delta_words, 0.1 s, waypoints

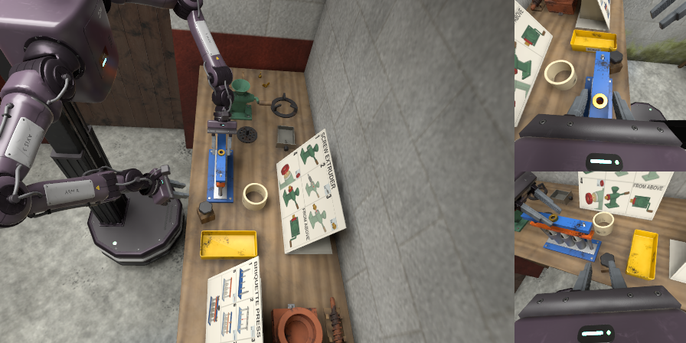R -142 946 519, 65 71 29, 40 0 -92, 31. L -24 982 720, 3 71 -71, -100 -1 -5, 46. Base. Camera 1162, 10 83 54, 99 -12 0

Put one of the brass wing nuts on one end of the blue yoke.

R right 0 ccw 1 L left 4 up 12 away 9 tipright 1 close 3 B500500500
